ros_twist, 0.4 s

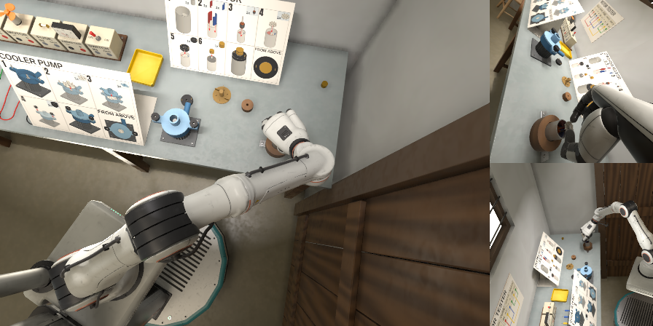R 675 -203 107, 30 -5 -95, 31 95 4, 8, tips 24 45 155, 25 86 157, 9 64 89, -14 61 80, -31 59 72. Camera 349 -258 1114, 18 11 -98, 53 -85 1

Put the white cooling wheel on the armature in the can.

twist: {linear: {x: -0.001, y: 0.000, z: -0.024}, angular: {x: 0.00, y: 0.00, z: 0.00}}
gripper: {position: 0.000}
thumb: {thumb_x: 0.000, thumb_y: 0.000, thumb_z: 0.000}
index: {index_x: 0.000, index_y: 0.000, index_z: 0.000}
middle: {middle_x: 0.000, middle_y: 0.000, middle_z: 0.000}
ring: {ring_x: 0.000, ring_y: 0.000, ring_z: 0.000}
little: {little_x: 0.000, little_y: 0.000, little_z: 0.000}
